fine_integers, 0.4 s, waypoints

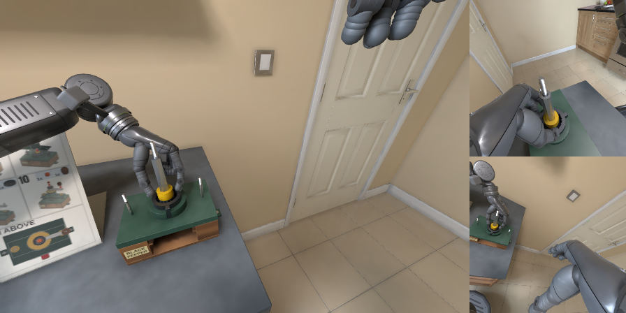R 304 -88 386, -3 0 -100, 100 0 -3, 96, tips 15 -12 123, 21 106 124, 4 106 125, -13 107 122, -28 104 102. L 493 149 122, -44 -14 -89, -30 95 0, 24, tips 15 -20 125, 15 -74 126, 7 -43 72, -10 -40 62, -21 -39 57. Base. Head 0 17. Camera 216 1 367, 86 0 -52, 0 -100 0
30377,-8778,38555,-22090,-22084,294,9600,1498,-1205,12306,2111,10565,12424,396,10632,12532,-1253,10668,12163,-2814,10436,10223,49330,14943,12218,4074,-26311,944,2400,1486,-1974,12459,1480,-7426,12568,670,-4320,7228,-963,-4042,6199,-2147,-3883,5666,0,0,0,-13,2965

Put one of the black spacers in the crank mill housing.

30372,-8793,38555,-22095,-22089,297,9600,1492,-1200,12307,2112,10562,12425,393,10631,12533,-1256,10666,12164,-2816,10434,10224,51573,15623,14168,4075,-26313,943,2420,1517,-1976,12477,1485,-7484,12566,620,-4382,7396,-963,-4038,6460,-2101,-3893,5937,-3,5,-1,-1,2994
